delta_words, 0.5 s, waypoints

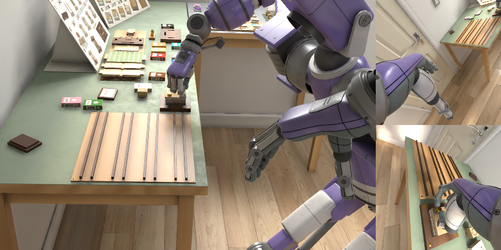R 9 639 1313, 0 100 0, -55 0 -83, 0, tips 9 37 106, 26 55 108, 6 44 70, -10 41 61. L 164 353 496, 0 100 1, 90 0 -44, 96, tips 15 12 123, 21 -106 124, 4 -106 125, -13 -107 122. Base. Camera 676, 2 49 87, 100 -4 0

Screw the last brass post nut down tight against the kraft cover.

R right 0t508505498i496494497m500500500r500500500 L right 0 B500500500
